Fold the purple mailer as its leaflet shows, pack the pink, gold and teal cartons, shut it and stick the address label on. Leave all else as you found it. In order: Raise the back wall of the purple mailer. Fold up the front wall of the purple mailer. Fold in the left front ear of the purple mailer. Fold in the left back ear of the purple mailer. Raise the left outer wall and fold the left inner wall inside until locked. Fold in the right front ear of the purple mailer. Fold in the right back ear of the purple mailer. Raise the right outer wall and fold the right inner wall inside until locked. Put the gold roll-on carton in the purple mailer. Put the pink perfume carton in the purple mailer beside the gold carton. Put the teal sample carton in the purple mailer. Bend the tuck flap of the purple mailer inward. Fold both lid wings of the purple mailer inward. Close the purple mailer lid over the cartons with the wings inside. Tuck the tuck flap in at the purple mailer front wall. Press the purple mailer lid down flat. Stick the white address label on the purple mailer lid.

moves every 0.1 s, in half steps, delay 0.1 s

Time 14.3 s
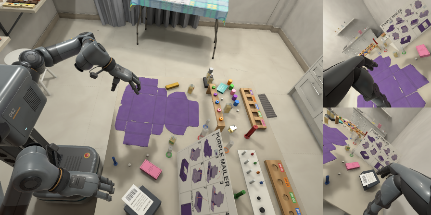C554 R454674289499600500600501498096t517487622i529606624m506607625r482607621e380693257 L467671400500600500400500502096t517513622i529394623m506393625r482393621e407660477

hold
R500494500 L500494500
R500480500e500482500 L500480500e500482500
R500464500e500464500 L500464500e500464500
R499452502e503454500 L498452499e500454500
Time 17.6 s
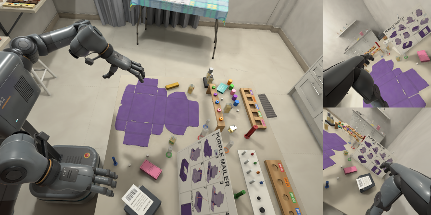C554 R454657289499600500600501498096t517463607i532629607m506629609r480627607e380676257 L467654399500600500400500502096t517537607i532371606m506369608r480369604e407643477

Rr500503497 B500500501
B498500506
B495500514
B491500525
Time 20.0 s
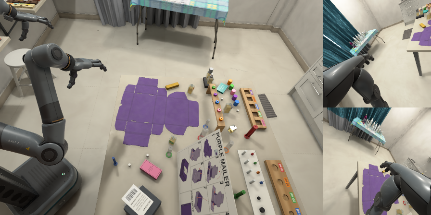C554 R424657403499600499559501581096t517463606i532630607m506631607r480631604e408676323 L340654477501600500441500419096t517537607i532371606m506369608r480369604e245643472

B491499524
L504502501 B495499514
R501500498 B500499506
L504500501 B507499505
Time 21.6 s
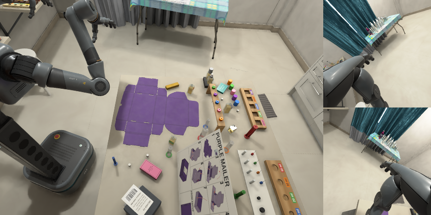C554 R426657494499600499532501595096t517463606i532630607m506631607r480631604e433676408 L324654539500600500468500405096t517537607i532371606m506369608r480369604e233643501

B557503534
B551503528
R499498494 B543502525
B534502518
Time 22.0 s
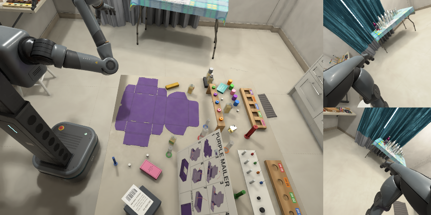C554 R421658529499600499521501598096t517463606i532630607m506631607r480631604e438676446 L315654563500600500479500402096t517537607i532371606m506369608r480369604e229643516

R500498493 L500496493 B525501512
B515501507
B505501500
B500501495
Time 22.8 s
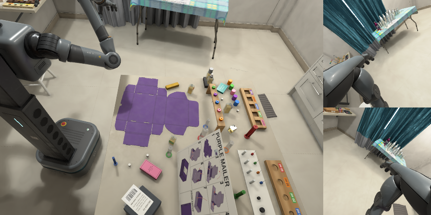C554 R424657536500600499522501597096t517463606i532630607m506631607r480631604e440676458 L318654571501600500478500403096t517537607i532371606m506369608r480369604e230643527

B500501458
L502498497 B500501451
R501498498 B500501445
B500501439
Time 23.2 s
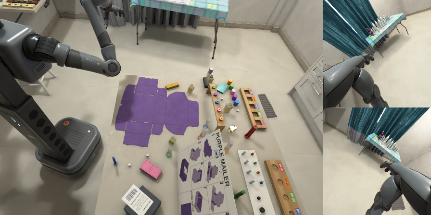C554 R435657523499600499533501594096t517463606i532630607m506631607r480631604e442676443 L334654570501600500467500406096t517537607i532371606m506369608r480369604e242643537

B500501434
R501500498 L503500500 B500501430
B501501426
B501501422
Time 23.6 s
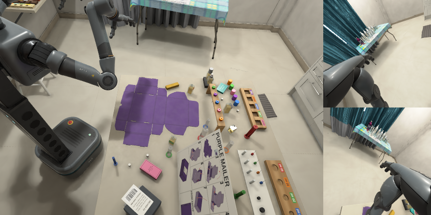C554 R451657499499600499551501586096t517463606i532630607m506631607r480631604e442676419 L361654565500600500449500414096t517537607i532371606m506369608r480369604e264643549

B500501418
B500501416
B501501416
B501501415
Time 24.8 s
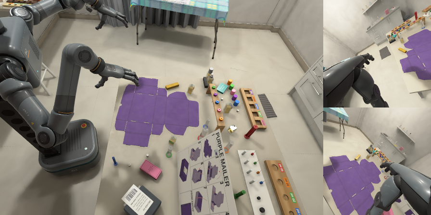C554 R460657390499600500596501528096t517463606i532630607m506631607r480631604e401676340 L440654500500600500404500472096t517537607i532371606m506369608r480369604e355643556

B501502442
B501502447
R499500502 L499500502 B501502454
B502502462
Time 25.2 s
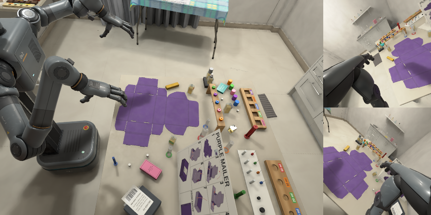C554 R452657369499600500599501513096t517463606i532630607m506631607r480631604e383676326 L448654480500600500401500487096t517537607i532371606m506369608r480369604e377643547

R500500503 B502502469
L499500504 B502502475
B501502482
R500500503 B501502490
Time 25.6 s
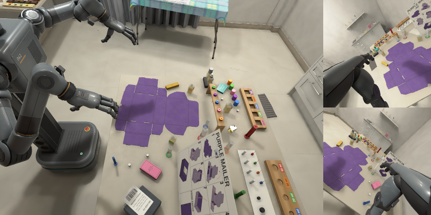C554 R445657356499600500600501503096t517463606i532630607m506631607r480631604e372676321 L452654467500600500400500497096t517537607i532371606m506369608r480369604e388643541

L499500502
hold
hold
hold
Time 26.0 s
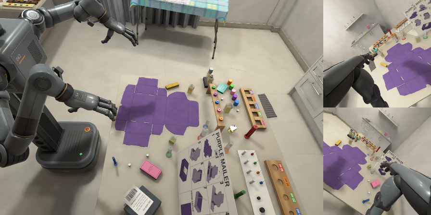C554 R444657354499600500600501502096t517463606i532630607m506631607r480631604e371676320 L453654465500600500400500499096t517537607i532371606m506369608r480369604e390643540

hold
hold
R501504506t500501501i500499501m500499501r500499501e496496495 L503504502496498499500t500499500i500500501m500501501r500501501 B500500500
R506510512502500501500t500503502i500496503m500497503r500497503e492492491 L505510506490494497500t500498501i500502502m500502502r500502502
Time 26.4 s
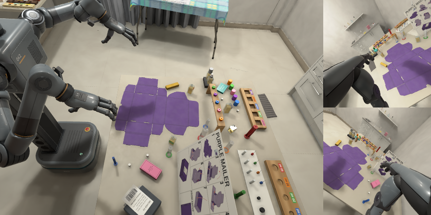C554 R444657354499600500600501502096t517463606i532630607m506631607r480631604e371676320 L453654465500600499400500499096t517537607i532371606m506369608r480369604e390643540

R512520521504500501500i500496502m500499500e488488489 L509516512479490494500t500496503i500503502m500502501
R515526531506500502500t500509506i500493504m500497501r501494505e486482485 L514522515472486491500t500498501i500503502m500502502r500502502
R519536539506500502500t500504503i499495504m500496504r500496503e488478483 L517532518467484491500t500497503m500501501r500504503
R523540542506502502500t500504505i500497503m500493506r501495504e496482489 L521536518463482490500t500489507i500506504m500504502r501506505
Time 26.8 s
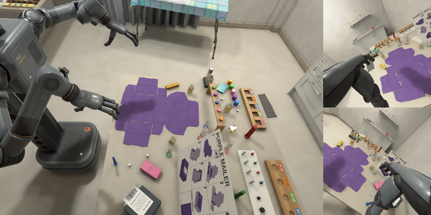C554 R447662360498600503600502502096t517468610i531624610m506628609r480626608e369673317 L456658467505598483401504490096t517534608i531373609m506371610r480372606e385648544

R522542544506502502500t500503504i500498503m500497504r500495504 L523538520460482490500t500497504i500503503m500504504r500504504
R524540545506500502500t500504504i500496503m500495504 L523538520461482489500t500496504i500503503m500505504r501505504
R524542545506500502500i499495504m500496504r500495504 L521538518463484490500t500499502i500502502m500504503r500504503
R524542545504502501500t500506502i499494504m500493505r500495503 L521538518463486490500t500498502i500504503m500505504r501506504
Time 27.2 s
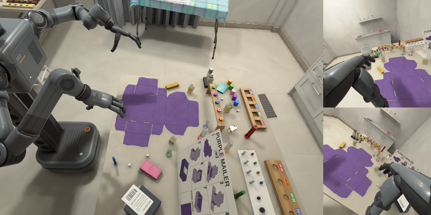C554 R451670368496600507600504501096t517472614i531622614m506623614r481621612e370672317 L460665470515590460403506477096t517528614i531377612m506375613r480377611e374657550

R522542544t500508504r501495503 L521540518464488491500t500498502i500504504m500504504
R523540547503500500500t500508504i499495504m500494504r501495503 L522540517467490491500t500498501i500504503m500504503r501505503
R524540545502500501500i499495503m500495503r500496503 L522538517469494492500i499505503m500505503r500504503
R524542545t500503501i499493504m500493504r501494504 L522540517469496495500t500495501i499506504m500506503r500504503
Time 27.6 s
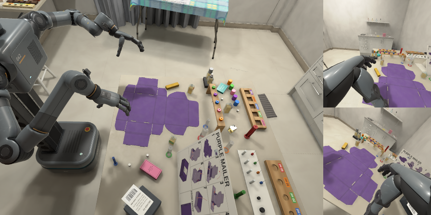C554 R457680380495599509600505500096t517481619i530615619m506616620r481615616e374675321 L466673473526573437406504466096t517526616i530381616m506381617r481384615e365667551

R524542545500502500500t500502501i499493504r500496503 L524540515469498495500t500492503m500505503r500504503
R521540546t500503501i499493504m500493503r501494503 L524540515471500496500t500491504i500504503m500504503r501505503
R523540547498500499500t500504502r501495502 L522538517473502500500t500497502i499506504m500504503r500505502
R523542547t500504502i499494502m500493501r501492501 L522538517474504501500t500497502i499506504m500504503r501506503
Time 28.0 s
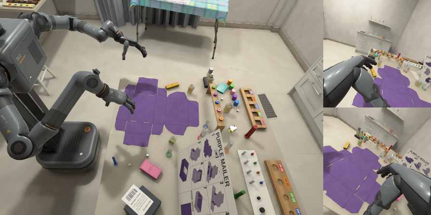C554 R462689389495599509600505499096t517484621i529607623m506608624r482609620e380678327 L471681476528557422406499466096t517517619i530387620m506387621r482389619e359676550

R524542545497500498500t500508503m500494501r501490500 L525538516475506504500t500496502i499507503m500505503
R522542544t500511502i499495501m500492500r501493500 L525538516478508506500t500497502i499507503m500505502r500504501
R523540547497500498500t500510501i499494500r500495500 L525536516478510509500t500494502m500506501r500503500
R523542547495500496500i499492500m500494500r501494500 L527538518479512512500t500492502m500502500r500504500
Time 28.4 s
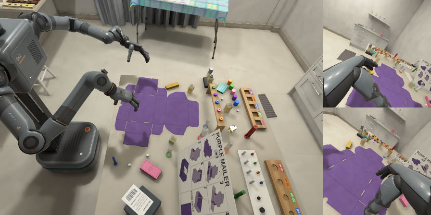C554 R467699399495600506600505499089t517494624i528600625m506600625r483599621e385681334 L477689479521543412405490472096t517514621i529395624m506393624r482395621e359678549

R523540547495500496500t499504500i500496500m500495500 L528536519482512514500t500477505i499512503m500509501r500504500
R523542547495500496500t499506500i499494500m500492500r501494500 L528536516484514518500t500493501i499506500m500504500r500504500
R524542545495498494500t500507500m500495500r501494500 L528536513484516521500m500505500r500504500
R522542544495498494500i499493500m500495500r501494500 L526534512485516524500t500505500i500497500m500500499r500505500
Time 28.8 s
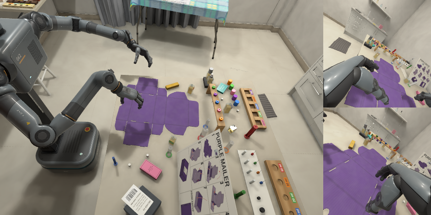C554 R472708409498600502600502500075t517501624i528593625m506592624r483592621e390683342 L482697482508532405404475484082t517500625i528405626m506400625r483399621e366676547

R519536542494498495500t500505500m500495500r501495500 L522530511489516524500t500488502i500505501m500504500
R514530535495498496500t500505500i500496500m500495500r500495500 L518526509492514521500t500522492i500503500m500504500r500503500
R511522526t500505500i500496500m500495500 L514518508494510515500t500518493i500501499m500504500
R506514515500500497500i500499500m500499500 L509512504497506510500t500514496r500501500
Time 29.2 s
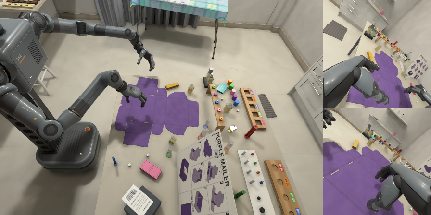C554 R476715418501600498600499501063t517507623i527587625m506586625r484585621e393685349 L487703484492523403409459498085t517507623i528407627m506403625r483404621e376678539

R502506507t500514500i499493500m500496500 L503504502499502504500t500495502i500498498
Rt500501500i500498500m500498500 Lt500490504
Rt500507500i500496500m500497500 Lt500491503
Rt500494500i500501500m500501500 Lt500492501
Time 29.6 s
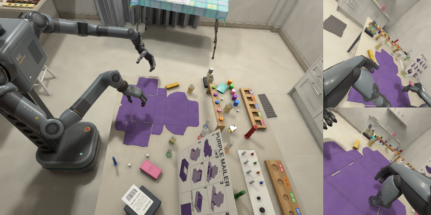C554 R477717419502600498600498501051t517515624i527582625m506583625r484584621e394686351 L487704485490522403410456500088t517509623i528405624m506404624r483404621e379678537

R501502498m500501500 Lt500496501i500501500m500501500
R501514498m500501500 Lt500490502i500506501m500503500
R500530500 Lt499499500i500501500m500501500
R499548502e493508500 Lt500493501i500504501m500502501
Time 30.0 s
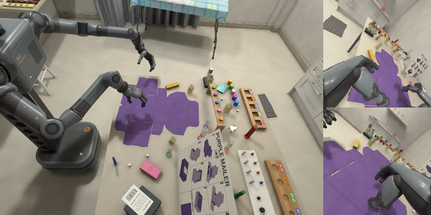C554 R477719419502600498600498501056t517511624i527583625m506584625r484584621e393686351 L487704485490522403410456499078t517501625i528408625m506406624r483404621e379678537

R500560500 Lt500504499i500497500m500498500
R500558497 Lt500502499
R498548499500500500500
R500534500
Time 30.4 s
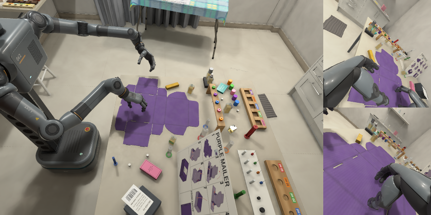C554 R477731419502600498600498501056t517510624i527583625m506584625r484584621e391689351 L487704485490522403410456499080t517502624i528406625m506405624r483404621e379678537

R500524500
R500516500
R500510500
hold
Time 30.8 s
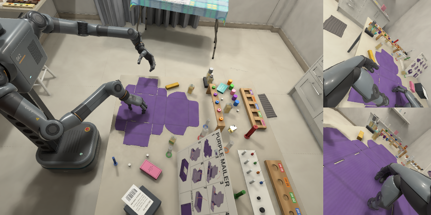C554 R477735419502600498600498501057t517510624i527583625m506584625r484584621e390690352 L487704485490522403410456499081t517502624i528405625m506404624r483404621e379678537

hold
hold
R498508499 L501504498
R498510499 L501506498
R493510500 L500510500
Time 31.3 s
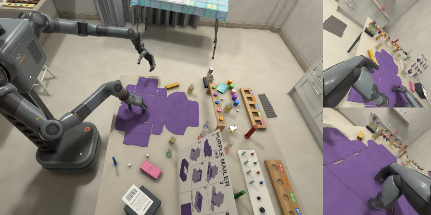C554 R477735419502600498600498501057t516510623i527583625m506584625r484584621e390690352 L487704485490522403410456499081t517502624i528405625m506404624r483404621e379678537

R484510498 L500514500
R472510497 L500518500
R461510499 L501518498
R450510497t501494501 L501518498
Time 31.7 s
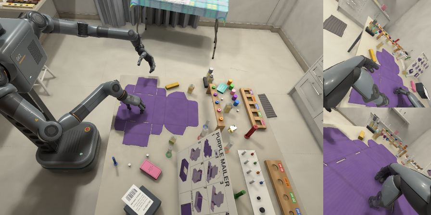C554 R473735419502600498600498501051t517515623i527583625m506584625r484584621e389691351 L487707485490522403410456499081t517502624i528405625m506404624r483404621e379679536

R444510495t501493501e475512474 L500520500
R441510496t500491501e473510472 L500520500e503500500
R441512496t500491500 L500520500
R441512499t500491500 L502520501
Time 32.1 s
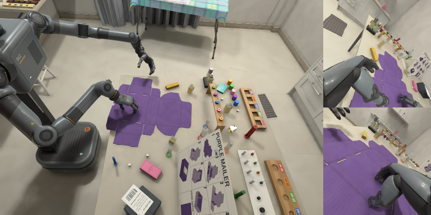C554 R462735419502600498600498501053t517514624i527583625m506584625r484584621e384693346 L487712485490522403410456500081t517502624i528405625m506404624r483404621e380680535

R440512497t500491500 L500522500
R441512499499498502500t500491500 L500520500
R443512503 L500520500
R452512511498494499500 L501520498
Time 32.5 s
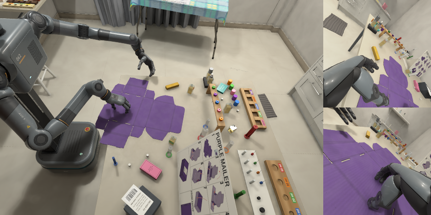C554 R451735419502600498600499502056t517510624i527583625m506584625r484584621e378696343 L487716485490522403410456499081t517502624i528405625m506404624r483404621e380681534

R459512522498490499500 L500520500
R467512528500488500500t500502500i500498500m500499500 L500518500
R477512530500488500500t501512500i500495500m500497500e504500505 L502516501
R485512526499490502500t502520498i499490499m500495499 L502512501
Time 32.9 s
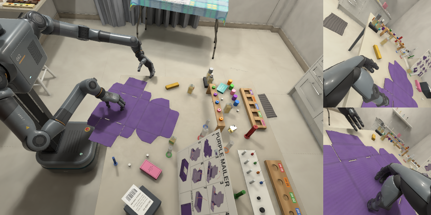C554 R443735423502600498600498508059t515508624i527583625m506583625r484584621e375697342 L487720485490522403410457499081t517502624i528405625m506404624r483404621e380683532

R490512520499492502500t503523497i499488499m500494499 L503506500
R494512511t503515498i500494499m500498499
Rt502504500i501500500m500501500 L502502501
Rt501495501i500504500
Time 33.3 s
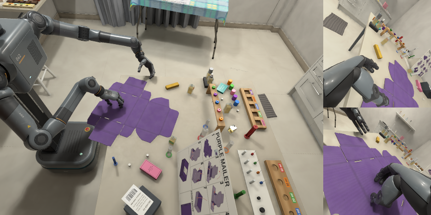C554 R442735427502600498599498513035t516525622i526574624m506579624r484584621e376697343 L487721485490522403410457499081t517502624i528405625m506404624r483404621e381683532

Rt501492502i501505501m500503501
R499510502t501490502i501506501
R495510506t501489502i501506501m500502501
R490512513
R483512522t501491500i500504500m500501500
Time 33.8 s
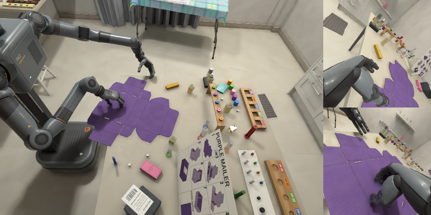C554 R442735427502600498599498513040t516522623i526577624m506581624r484584621e377697344 L487721485490522403410457499081t517502624i528405625m506404624r483404621e381683532

R479512529t501493500
R479512532i500503500m500501500
R479510532
R484510525
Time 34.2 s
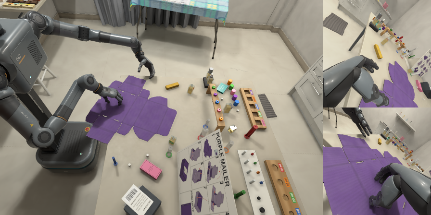C554 R438735433503600498599498513047t516517623i527580624m506582624r484584621e377699348 L487721485490522403410457499081t517502624i528405625m506404624r483404621e381683532

R487510520
Rt501497500
hold
R497510500
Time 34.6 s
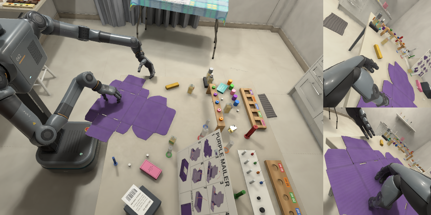C554 R436735437503600498599497513053t516513623i527583625m506583625r484584621e377700351 L487721485490522403410457499081t517502624i528405625m506404624r483404621e381683532

hold
hold
L503504500502500501500
L504508498506500499500
L508514496511498498500
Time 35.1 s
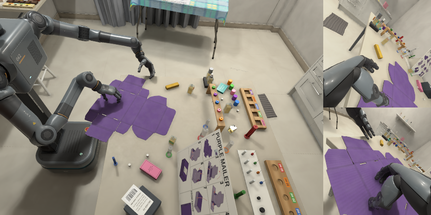C554 R436735437503600498599497513054t516513623i527583625m506583625r484584621e377700351 L487722485490523403410456499081t517502624i528405625m506404624r483404621e381683532

L514520495515498496500
L518526493522498494500
L520532493527496490500e507506490
L526536492532496487500r499492500e507508488
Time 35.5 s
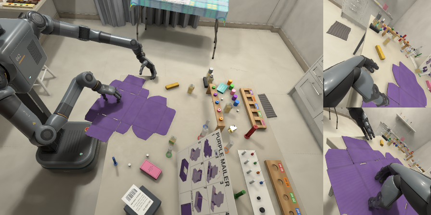C554 R436735437503600498599497513054t517513623i527583625m506583625r484584621e377700351 L490725484493536407408461492081t517502624i528405625m506404624r484414621e382682531

L531538488536498485500r499487499e509506484
L538538483538500479500r498483500
L541532475539502474500r498479500
L541522465538504469500r498475501
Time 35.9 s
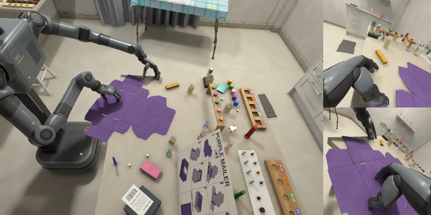C554 R435735437503600498599497513055t517512623i527584625m506583625r484584621e377700351 L496728481501557418404478483081t517502624i528405625m506404624r485423620e384682529

L540506450536508462500r498473500e513506480
L537488433529512457500r498475497e514500481
Rm500501500 L532462417520516453500r499491498e519492484
L515452409508518456500r501506500e519484492
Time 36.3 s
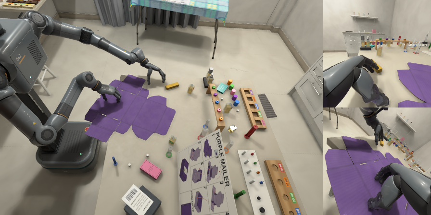C554 R436735437503600498599497513055t517510623i527581624m506582624r484584621e377700351 L505728472517574435401510486081t517502624i528405625m506404624r482396620e387683525

L497464420491518468500r501512502e517476500
L485482449475516486500e516470509
L481498486466512505500e511466516
L479506514465508517500r500502500e508466519
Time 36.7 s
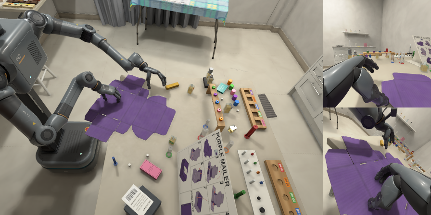C554 R436735437503600498599497513055t517511623i527582624m506582624r484584621e377700351 L505720455524565428405532497081t517502624i528405625m506404624r483403621e391678524

L477508530465506527500e506464519
L477508540466504532500e504464518
L477508548469504535500e504466518
L475508554473504537500e501468518
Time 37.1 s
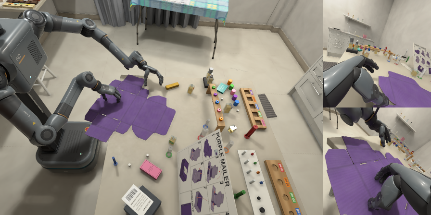C554 R436735437503600498599497513055t517511623i527582624m506583624r484584621e377700351 L500721460511550414401515496081t517502624i528405625m506404624r483405621e392671528

L475506556475502536500e500470517
L475504556480502537500e499472514
L476504552483502537500
L479504552485500534500
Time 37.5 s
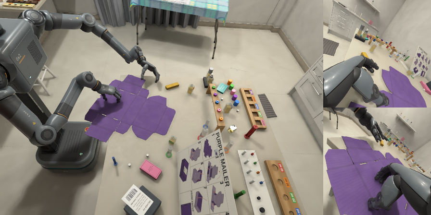C554 R436735437503600498599497513055t517511623i527582624m506583624r484584621e377700351 L493721473496534406401483498081t517502624i528405625m506404624r483405621e392664532

L481502546487498530500
L483502540491498526500
L486500532493498522500
L491502526495500516500
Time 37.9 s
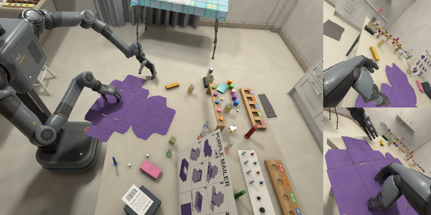C554 R436735437503600498599497513055t517511623i527582624m506583624r484584621e377700351 L489721482491524403407463499081t517502624i528405625m506404624r483405621e392660535

L495500516497500510500
L498502506
hold
hold
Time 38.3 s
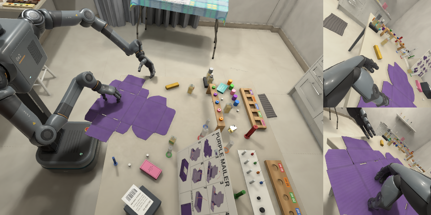C554 R436735437503600498599497513055t517511623i527582624m506583624r484584621e377700351 L487721485490522403410456500081t517502624i528405625m506404624r483405621e392658535

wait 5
L503502500
L506498495497498500500
L512492491494494498500
L520486487489490494500
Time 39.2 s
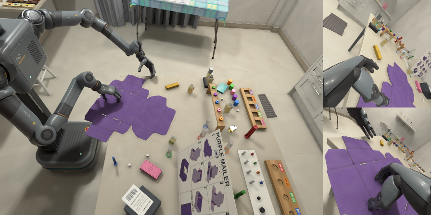C554 R436735437503600498599497513055t517511623i527582624m506583624r484584621e377700351 L488721485490521403410457499081t517502624i528405625m506404624r483405621e392658535

L526482485486486492500
L533478479482482491500e501512496
L536476479479478492500e501510496
L538476479478474493500e498514496
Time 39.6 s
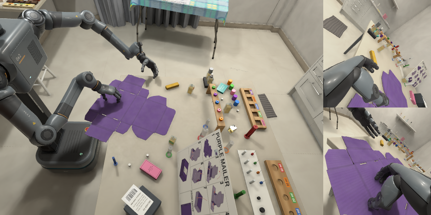C554 R436735437503600498599497513055t517511623i527582624m506583624r484584621e377700351 L494716480503509400408461494081t517502624i528405625m506404624r483405621e392661535

L538480479477470498500e497518498
L534486478473470502500e496520495
L529494474473470510500e496520495
L523504472474472515500e494522495
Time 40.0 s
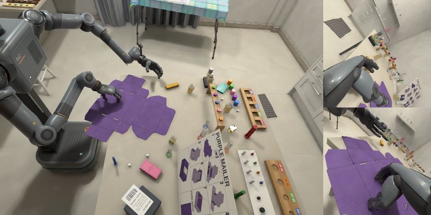C554 R436735437503600498599497513055t517511623i527582624m506583624r484584621e377700351 L502711476524491403410459482081t517502624i528405625m506404624r483405621e391664533

L515510466477476520500e494524495
L510520470484480525500e491526496
L509530484501486526500e490524497
L508538506520496520500e491522498
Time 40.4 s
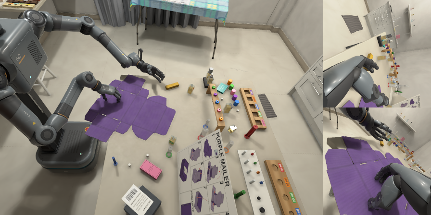C554 R436735437503600498599497513055t517511623i527582624m506583624r484584621e377700351 L506713470542484411422443474081t517502624i528405625m506404624r483405621e390669532

L505536524534508515500e490520500
L499536539536516512500e489516502
L489532542533522509500e489514502
L477526535528528506500e490512503
